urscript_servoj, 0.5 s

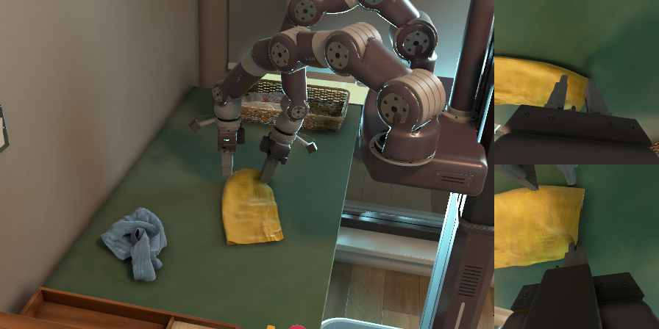R joints -9 45 51 89 -18 -24 9, 398 -109 804, 28 17 -94, 31 -95 -8, 3. L joints -31 67 27 43 -3 45 -133, 497 -69 845, -1 5 -100, 24 -97 -5, 35. Torso joints 803. Base. Camera 127 1312 1744, 19 -83 -53, -97 -24 2
servoj([-0.1555, 0.7776, 0.8960, 1.5589, -0.3061, -0.4257, 0.1576]) # right
rq_move(248) # right
servoj([-0.5498, 1.1654, 0.4787, 0.7424, -0.0520, 0.7859, -2.3163]) # left
rq_move(160) # left
set_torso([0.803])
set_base([0.000, 0.000, 0.0000])

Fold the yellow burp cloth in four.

servoj([-0.1432, 0.8077, 0.8551, 1.5971, -0.3234, -0.4716, 0.1583]) # right
rq_move(255) # right
servoj([-0.5889, 1.3334, 0.3169, 0.7109, -0.0577, 0.8161, -2.2869]) # left
set_base([0.000, 0.000, 0.0001])
